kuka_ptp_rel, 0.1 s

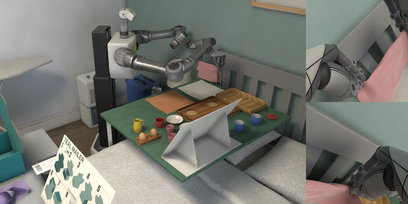R joints 75 47 -45 87 -123 70 -145, 751 -89 200, 20 6 -98, 94 29 21, 0, tips 18 47 135, 27 54 136, 4 52 135, -11 51 132. L joints 85 41 -70 125 48 -110 108, 625 53 201, 20 5 -98, -94 -28 -20, 0, tips 19 -54 130, 28 -62 136, 5 -59 135, -11 -54 132. Torso joints 603. Base. Camera 454 -2114 978, -8 88 -47, 100 8 -1

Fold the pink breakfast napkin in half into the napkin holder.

R: PTP_REL {A1 0.08, A2 -0.29, A3 -0.12, A4 -0.45, A5 -0.06, A6 -0.07, A7 -0.17}
L: PTP_REL {A1 -0.16, A2 0.15, A3 -0.03, A4 -0.19, A5 -0.11, A6 0.34, A7 -0.21}
SET_base({forward -0.5, left 0.0, turn_left -0.03})
